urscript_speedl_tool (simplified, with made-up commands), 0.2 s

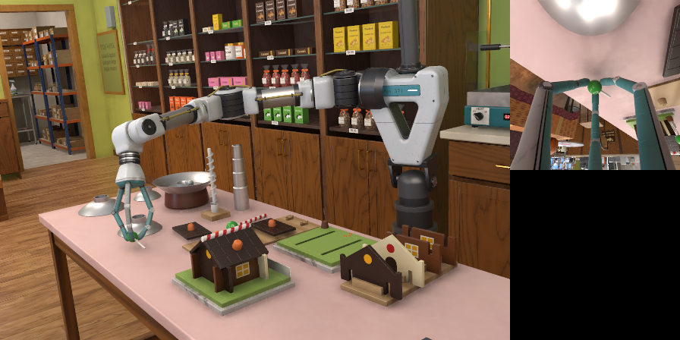R -377 468 1374, 2 90 -43, 89 -21 -40, 24, tips 0 -18 199, 15 9 199, -17 11 199. Base. Camera 502, -2 22 98, 100 8 0

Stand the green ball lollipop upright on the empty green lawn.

speedl(in_tool([0.055, 0.185, -0.068, 0.40, 0.31, 0.01]), a=5)
rq_move(242)
set_thumb([0.000, 0.000, 0.000])
set_index([-0.005, -0.001, -0.004])
set_middle([0.002, -0.007, -0.001])
set_base([0.000, 0.000, 0.00])
